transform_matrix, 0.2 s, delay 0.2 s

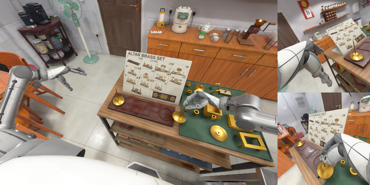R 500 -122 158, -34 66 -67, 90 44 -1, 0, tips 17 42 133, 25 55 135, 7 56 135, -11 47 60. L 466 524 177, 25 -38 -89, -88 30 -38, 104, tips 9 10 133, 25 -112 135, 6 -113 135, -11 -113 131. Base. Camera 127 24 652, 60 19 -78, 30 -95 0
right matrix: -0.287 0.897 -0.335 0.500 0.606 0.442 0.662 -0.122 0.742 -0.013 -0.670 0.158; gripper: 0.000; thumb: 0.017 0.042 0.133; index: 0.025 0.055 0.135; middle: 0.007 0.056 0.135; ring: -0.011 0.047 0.060
left matrix: -0.411 -0.877 0.251 0.466 -0.875 0.301 -0.380 0.524 0.258 -0.375 -0.890 0.177; gripper: 0.104; thumb: 0.009 0.010 0.133; index: 0.025 -0.112 0.135; middle: 0.006 -0.113 0.135; ring: -0.011 -0.113 0.131
base: 0.000 0.000 0.000

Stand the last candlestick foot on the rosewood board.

right matrix: -0.223 0.940 -0.258 0.514 0.626 0.341 0.702 -0.057 0.748 -0.005 -0.664 0.156; thumb: 0.014 0.056 0.128; index: 0.024 0.051 0.133; middle: 0.006 0.049 0.131
left matrix: -0.410 -0.877 0.251 0.466 -0.875 0.301 -0.380 0.524 0.258 -0.375 -0.890 0.177
